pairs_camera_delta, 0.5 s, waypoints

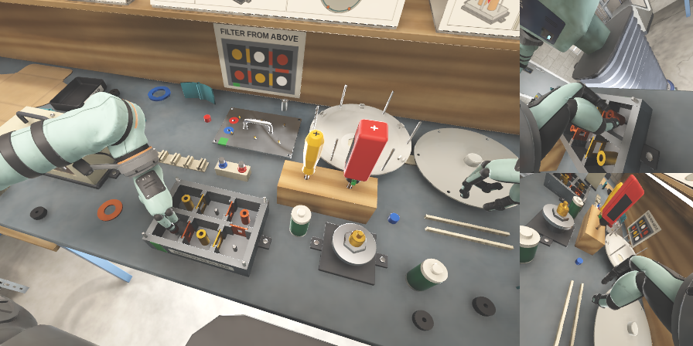R 374 45 440, 4 59 80, -72 -54 43, 12, tips 12 22 105, 13 57 106, 6 36 62. L -172 93 486, 4 62 78, -62 -59 51, 5, tips 13 -27 105, 13 -51 106, 5 -37 53. Base. Head 17 46. Camera 1349, -4 -59 -80

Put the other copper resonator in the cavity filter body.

R: position x=+0 y=+0 z=+0 rotation rx=+0.0 ry=+0.0 rz=+0.1 grip=-1 thumb thumb_x=+0 thumb_y=+0 thumb_z=+0 index index_x=+0 index_y=+0 index_z=+0 middle middle_x=+0 middle_y=+0 middle_z=+0 | L: position x=+0 y=+7 z=+9 rotation rx=+0.1 ry=-0.1 rz=+0.1 grip=-5 thumb thumb_x=+2 thumb_y=-11 thumb_z=-3 index index_x=+2 index_y=+11 index_z=-3 middle middle_x=+0 middle_y=+0 middle_z=+0 | head pan=+0.1 tilt=+0.0
